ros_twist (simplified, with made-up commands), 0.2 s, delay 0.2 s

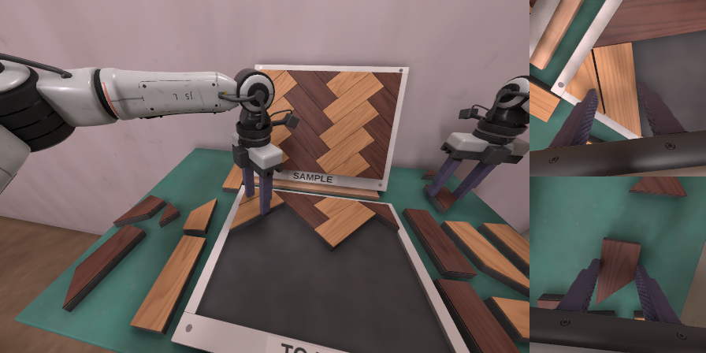R 594 -446 36, 0 0 -100, -8 -100 0, 53. L 477 75 51, 0 0 -100, -74 -67 0, 61. Base. Camera 156 12 373, 79 11 -60, 14 -99 0

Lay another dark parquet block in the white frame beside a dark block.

right_twist: {linear: {x: -0.034, y: 0.048, z: 0.075}, angular: {x: 0.00, y: 0.00, z: 0.17}}
right_gripper: {position: 0.043}
left_twist: {linear: {x: 0.045, y: 0.139, z: 0.037}, angular: {x: -0.17, y: -0.20, z: 0.58}}
left_gripper: {position: 0.021}
cmd_vel: {linear: {x: 0.000, y: 0.000}, angular: {z: 0.00}}
